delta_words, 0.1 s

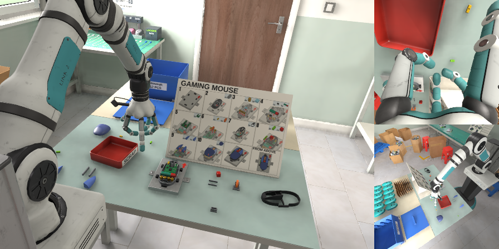R -135 587 927, 1 100 0, 89 0 47, 21, tips 0 -19 133, 112 -37 129, 11 15 133, -11 15 133, -113 -37 129. Base. Camera 659, 3 50 87, 100 -7 0

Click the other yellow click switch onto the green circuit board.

R left 33 down 1 away 29 cw 19 open 1t500500500i500501500m500500500r500500500l500500500 B500500500
